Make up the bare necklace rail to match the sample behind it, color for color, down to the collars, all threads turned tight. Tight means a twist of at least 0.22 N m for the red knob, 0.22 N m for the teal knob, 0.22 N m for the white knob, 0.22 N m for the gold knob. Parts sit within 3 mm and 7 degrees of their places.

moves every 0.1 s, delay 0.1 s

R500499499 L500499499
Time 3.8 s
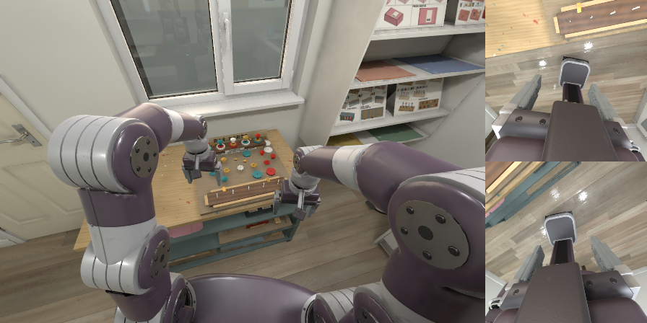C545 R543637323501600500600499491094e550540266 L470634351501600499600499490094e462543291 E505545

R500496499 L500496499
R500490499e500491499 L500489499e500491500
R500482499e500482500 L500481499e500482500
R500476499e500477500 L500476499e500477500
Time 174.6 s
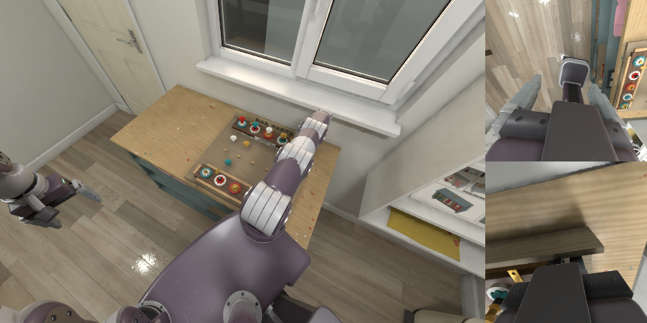C557 R596711404502600504587500451016e561621351 L390629288501600500574500567094e429539242 E457557

R498497497
hold
R499497498
R500498498
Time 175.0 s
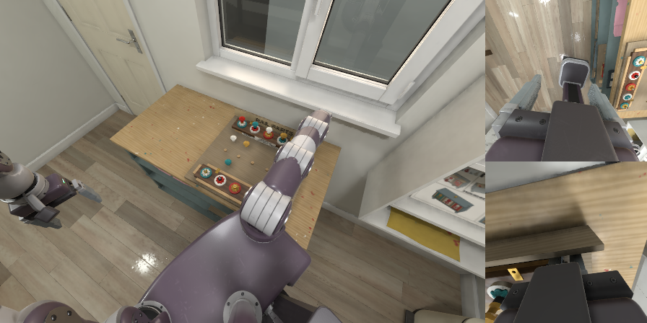C557 R596711403502600504587500451016e561619351 L390629288501600500574499567094e429539242 E457557

hold
L500499499
R500494499e501494501 L500494499e500495500
R500485499e501486501 L500486498e500486500
R499477499e500479500 L500479498e500480500
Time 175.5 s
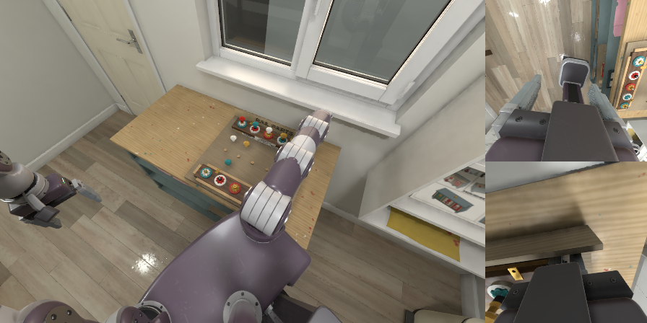C557 R596710403502600504587500451016e561617351 L390628288501600500574499567094e429537242 E457557

R499473498e500476500 L500475498e501477499
R499475498e500477500 L500476498e501478500
R500479498e500483499 L500480498e500479501
R500488498 L500489499e499486502
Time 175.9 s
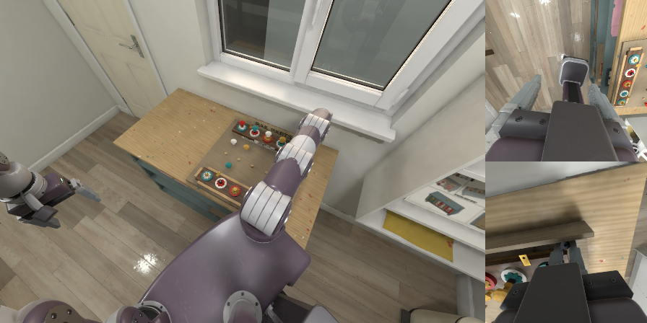C557 R596710403502600504587500451016e561616352 L390628288501600500574499567094e429537242 E457557

R500495499
hold
hold
L499498498
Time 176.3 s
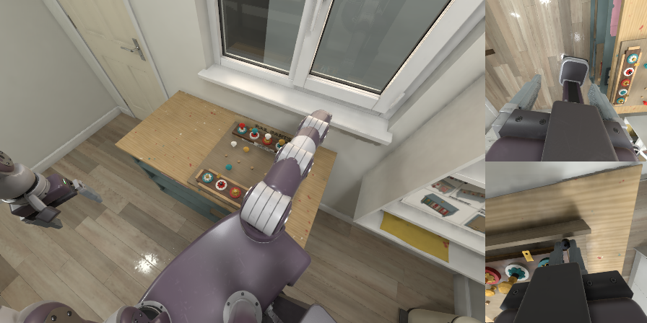C557 R596711403502600504587500451016e561619351 L390629288501600500574500567094e429539242 E457557

hold
R499490498
R497478496
R489467490
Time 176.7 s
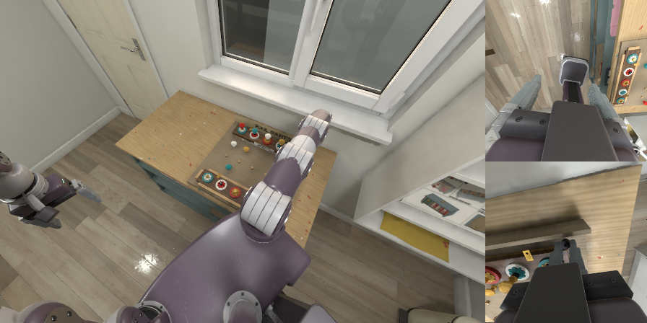C557 R596709403502600504587500451016e561613351 L390629288501600500574500567094e429539242 E457557

R478463480499500501500
R467468470498500501500
R460481463497500502500
R457492461497500502500
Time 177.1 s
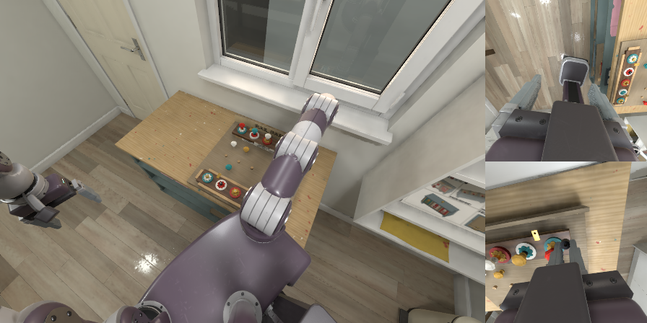C557 R585696395502600504587500451016e556588349 L390629288501600500574500567094e429539242 E457557

R456497461497500502500
R455499461
R455499461
R456499460
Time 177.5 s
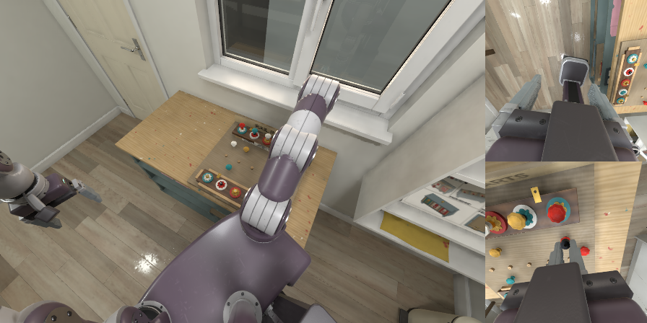C557 R567695379501600501587500452016e548576346 L390629288501600500574500567094e429539242 E457557

R456499460
R455500461e479485499 Le500501500
R456500461499500500500
R456500461
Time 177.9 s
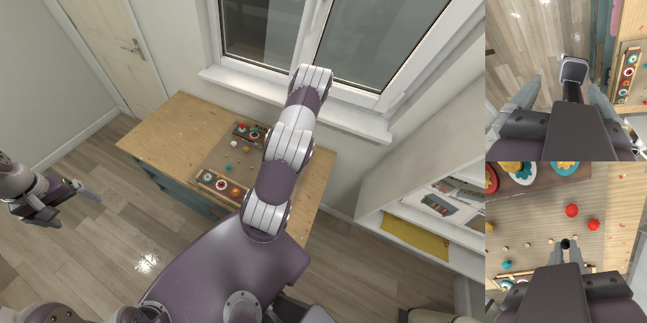C557 R548695364500600501587500452016e539569345 L390629289501600500574500567094e429539242 E457557

R456499462
R456502462e472498505 Le500501500
R457506461
R462516466
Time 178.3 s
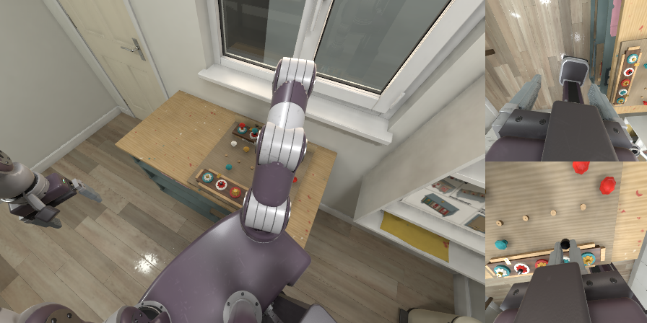C557 R530695349501600501587500452016e527568347 L391629289501600500574500567094e429539242 E457557

R470527474
R481530483
R491525491
R498515497
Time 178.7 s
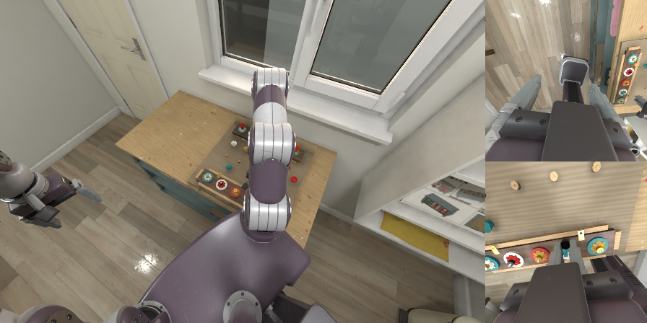C557 R520704340501600500587500452016e520578352 L391629289501600500574499567094e430539242 E457557

R500506498
hold
hold
hold
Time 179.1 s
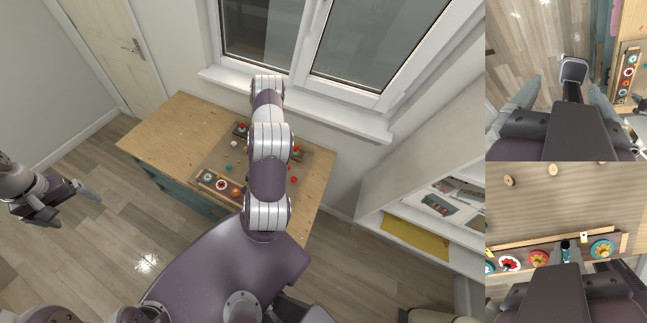C557 R519708339500600501587500451016e519583354 L391629288501600500574499567094e429539242 E457557

hold
hold
hold
R495500489
R489501479
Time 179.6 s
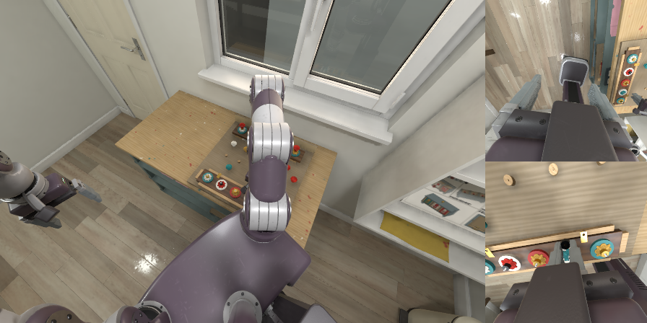C557 R519708339500600501587500451016e518583354 L390629289501600500574499567094e429539242 E457557

R485502474
R485502474
R489502479
R493501487
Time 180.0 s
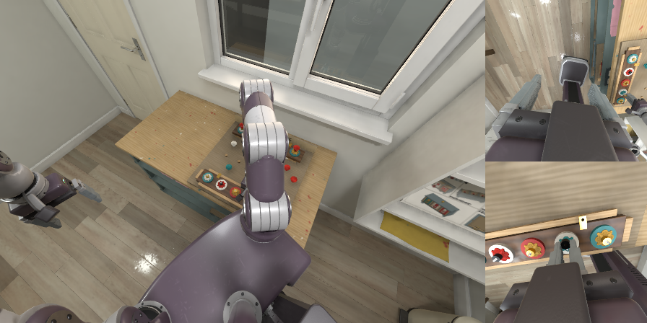C557 R513709329500600501587500451016e509587354 L391629289501600500574500567094e430539242 E457557

R497501493
R500502497
R500503499
R500504499
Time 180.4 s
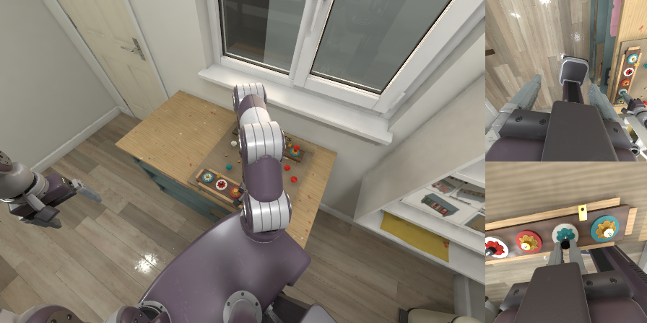C557 R512710327500600500587500451016e508589354 L391629288501600500574499567094e430539242 E457557

hold
hold
hold
R501504499
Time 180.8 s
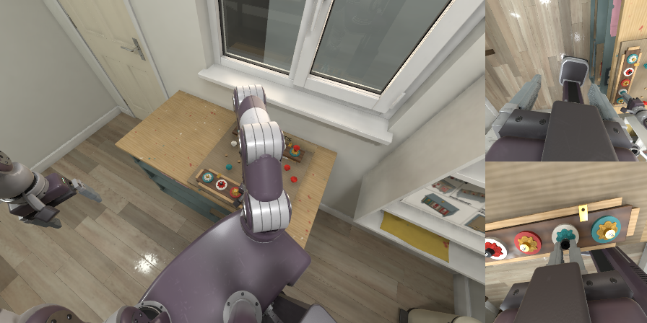C557 R512711326500600500587500451016e508590354 L391629289501600500574499567094e430539242 E457557

R500508499
R500508499
R500506499
hold
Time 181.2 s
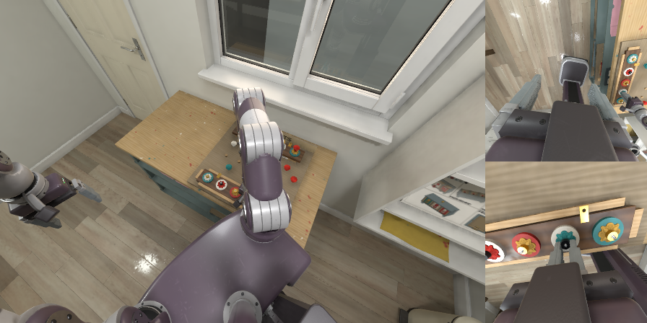C557 R512715326500600500587500451016e507594355 L391629289501600500574499567094e430539242 E457557

hold
hold
hold
R500500499500500500513
hold
